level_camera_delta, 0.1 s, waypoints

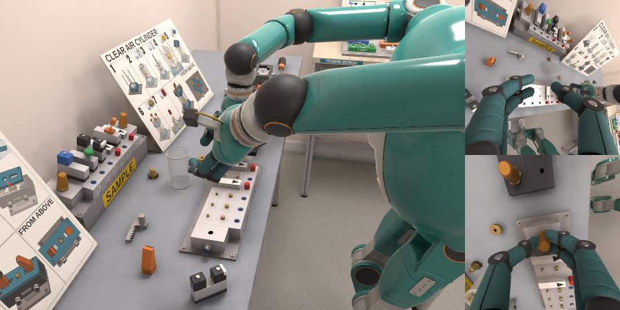R 13 523 870, -2 100 1, 94 2 -33, 9, tips 0 -13 145, 12 12 146, -12 13 146. L -49 351 573, -47 65 60, 19 -59 78, 26, tips 0 22 145, 12 -21 146, -12 -20 146. Base. Camera 1438, 0 53 85, 100 0 0

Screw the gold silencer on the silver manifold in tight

R500500499498596501491t500524487i500481491m500482492 L499499500500500500499t500499500i500500500m500500500 B500500500
